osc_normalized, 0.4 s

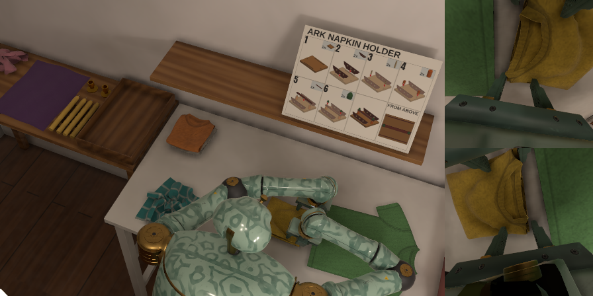R 442 -132 27, 18 24 -96, 5 -97 -23, 51. L 563 -128 29, 15 19 -97, -4 98 18, 50. Base. Camera -483 -244 1648, 57 24 -78, 40 -92 1

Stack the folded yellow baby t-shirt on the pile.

[0.002, 0.006, -0.079, 0.000, 0.010, 0.000, 0.08, 0.000, 0.004, -0.077, 0.006, 0.003, -0.001, 0.08, 0.000, 0.000, 0.000]
